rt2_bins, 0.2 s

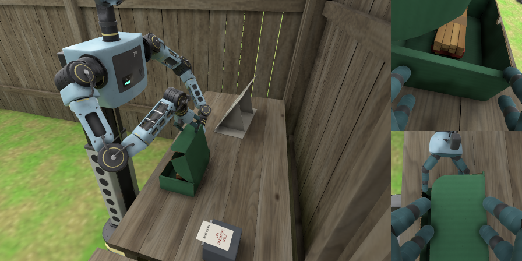R 346 48 255, 6 50 -86, 100 0 6, 56, tips 18 -36 131, 19 36 131, -19 35 131, -19 -35 131. L 323 143 61, -5 -84 -54, -97 -10 24, 100, tips 18 58 131, 19 -58 131, -19 -58 131, -19 58 131. Base. Camera 653 -755 808, -27 79 -56, 95 32 -1

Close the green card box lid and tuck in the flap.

0 113 128 106 129 114 128 128 128 128 128 128 128 128 128 128 128 128 128 128 127 128 129 128 128 128 65 128 128 128 128 128 128 128 128 128 128 128 128 128 128 128
